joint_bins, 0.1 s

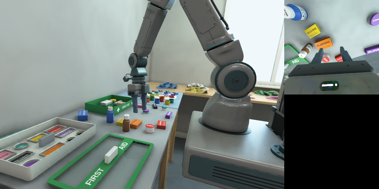R joints -6 26 -23 128 17 37 -14, 405 -87 875, -13 4 -99, -29 -96 0, 56. Torso joints 507. Base. Camera 155 599 1097, 33 -92 -20, -94 -35 6

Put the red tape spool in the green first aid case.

122 126 130 137 126 125 131 130 128 128 128 128
